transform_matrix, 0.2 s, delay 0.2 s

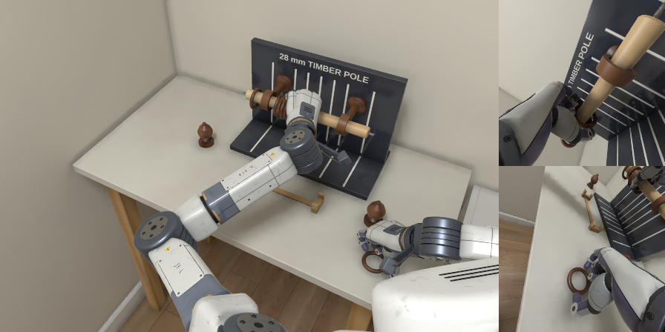R 470 93 7, 0 0 -100, 61 80 0, 35, tips 15 12 111, 15 81 111, 6 44 74, -10 40 66, -22 39 60. L 705 354 181, 61 45 -65, -76 9 -64, 35, tips 15 -12 125, 15 -80 126, 6 -43 72, -10 -41 64, -21 -40 57. Base. Camera -138 130 866, 65 28 -71, 38 -93 -2
right matrix: -0.796 0.606 0.002 0.470 0.606 0.796 -0.001 0.093 -0.002 0.001 -1.000 0.007; gripper: 0.035; thumb: 0.015 0.012 0.111; index: 0.015 0.081 0.111; middle: 0.006 0.044 0.074; ring: -0.010 0.040 0.066; little: -0.022 0.039 0.060
left matrix: 0.231 -0.760 0.608 0.705 -0.889 0.090 0.449 0.354 -0.396 -0.644 -0.654 0.181; gripper: 0.035; thumb: 0.015 -0.012 0.125; index: 0.015 -0.080 0.126; middle: 0.006 -0.043 0.072; ring: -0.010 -0.041 0.064; little: -0.021 -0.040 0.057
base: 0.000 0.000 0.000

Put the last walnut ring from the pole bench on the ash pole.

right matrix: -0.795 0.606 0.003 0.470 0.606 0.795 0.000 0.093 -0.002 0.001 -1.000 0.000; gripper: 0.030; thumb: 0.015 0.016 0.108; index: 0.015 0.077 0.108; middle: 0.006 0.043 0.074; little: -0.021 0.039 0.060
left matrix: 0.224 -0.759 0.612 0.696 -0.891 0.096 0.445 0.287 -0.396 -0.645 -0.654 0.181; gripper: 0.033; thumb: 0.015 -0.014 0.125; index: 0.015 -0.078 0.126
